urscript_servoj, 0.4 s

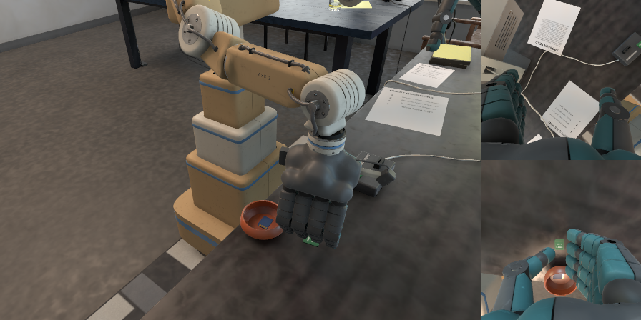R joints 42 32 44 26 -90 66, 591 -475 58, 0 -2 -100, 22 -97 2, 22, tips 0 -25 180, 43 22 184, 14 22 184, -14 22 184, -43 22 184. L joints 51 9 79 20 -104 63, 679 128 283, 37 -19 -91, -69 -71 -13, 156, tips 0 97 180, 43 -93 183, 14 -93 183, -14 -93 183, -43 -93 183. Torso joints 551. Camera 784 -920 557, -52 62 -59, 78 62 -4
servoj([0.7374, 0.5507, 0.7686, 0.4573, -1.5795, 1.1605]) # right
rq_move(220) # right
set_thumb([0.000, -0.025, 0.180]) # right
set_index([0.043, 0.022, 0.184]) # right
set_middle([0.014, 0.022, 0.184]) # right
set_ring([-0.014, 0.022, 0.184]) # right
set_little([-0.043, 0.022, 0.184]) # right
servoj([0.8973, 0.1533, 1.3811, 0.3447, -1.8158, 1.0945]) # left
rq_move(0) # left
set_thumb([0.000, 0.097, 0.180]) # left
set_index([0.043, -0.093, 0.183]) # left
set_middle([0.014, -0.093, 0.183]) # left
set_ring([-0.014, -0.093, 0.183]) # left
set_little([-0.043, -0.093, 0.183]) # left
set_torso([0.551])

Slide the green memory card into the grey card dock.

servoj([0.7383, 0.5323, 0.7143, 0.4397, -1.5180, 1.1590]) # right
